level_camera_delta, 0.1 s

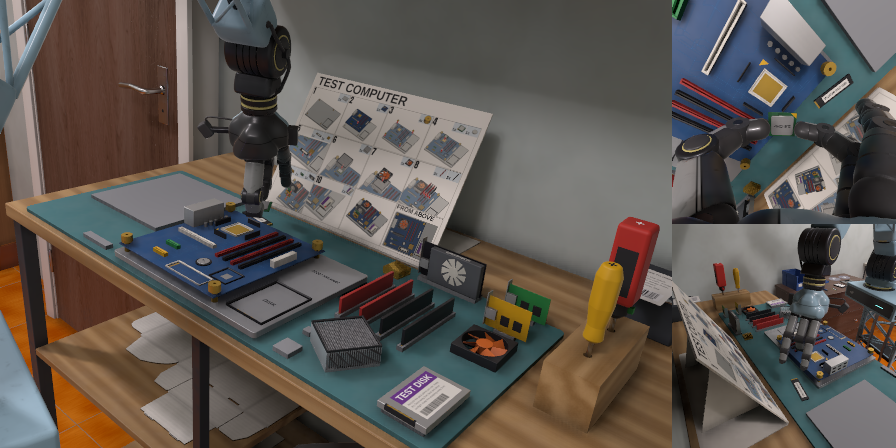R -102 429 1084, 3 99 14, 8 -14 99, 29, tips 0 -29 158, 30 101 173, 0 23 160, -30 100 173. Base. Camera 514, 3 39 92, 100 -8 0

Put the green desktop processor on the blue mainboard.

R487502494502467500485t500503499i500500500m500495498r500500500 B500500500
